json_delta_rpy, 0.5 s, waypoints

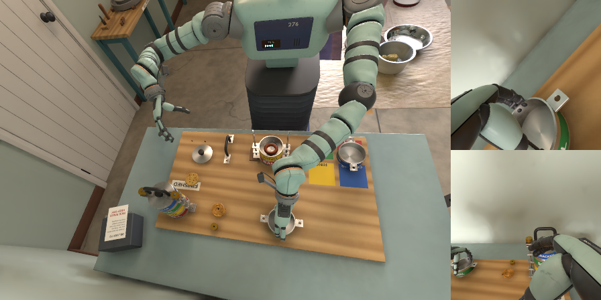R 481 -300 244, 20 74 -64, 97 -23 4, 81, tips 13 -17 100, 18 95 101, 3 95 102. L 700 28 41, 0 0 -100, -100 -1 0, 81, tips 12 11 103, 18 -82 105, 3 -83 105. Base. Camera 835 16 775, -44 -25 -86, -17 97 -19

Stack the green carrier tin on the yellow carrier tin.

{"right": {"position": {"x": 0.8, "y": 0.3, "z": -0.2}, "rotation": {"roll": 0.0, "pitch": 0.1, "yaw": 0.0}, "thumb": {"thumb_x": -0.3, "thumb_y": 0.1, "thumb_z": 0.1}, "index": {"index_x": -0.1, "index_y": 0.9, "index_z": 0.2}, "middle": {"middle_x": 0.1, "middle_y": 0.5, "middle_z": 0.1}}, "left": {"position": {"x": -131.0, "y": -27.3, "z": 130.1}, "rotation": {"roll": 0.1, "pitch": -0.1, "yaw": 0.0}, "grip": 0.82, "thumb": {"thumb_x": 0.4, "thumb_y": -23.7, "thumb_z": 4.1}, "index": {"index_x": -0.7, "index_y": 15.2, "index_z": 1.3}, "middle": {"middle_x": 0.4, "middle_y": 9.4, "middle_z": 0.1}}, "base": {"forward": -0.1, "left": 0.1, "turn_left": 0.0}}
